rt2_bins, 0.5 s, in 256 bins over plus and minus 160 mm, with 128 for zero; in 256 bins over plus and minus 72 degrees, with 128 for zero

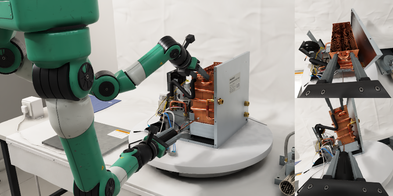R 482 24 177, 97 26 0, 24 -89 -39, 27. L 637 43 358, 79 21 -58, 26 -97 0, 42. Base. Camera -274 -864 689, 56 77 -30, 80 -60 -6

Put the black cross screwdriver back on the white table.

0 131 130 129 191 144 132 254 128 128 128 128 128 128 151 128 128 128
